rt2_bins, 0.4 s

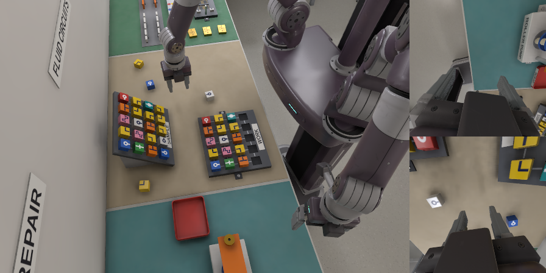R 432 -229 78, -2 -10 -100, 100 -8 -1, 50. L 266 400 167, -1 -1 -100, 91 -42 0, 94. Base. Camera 572 498 868, -17 -52 -84, -94 34 -2

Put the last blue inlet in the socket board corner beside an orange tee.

0 177 72 127 141 126 137 120 128 128 128 128 128 128 0 128 128 128
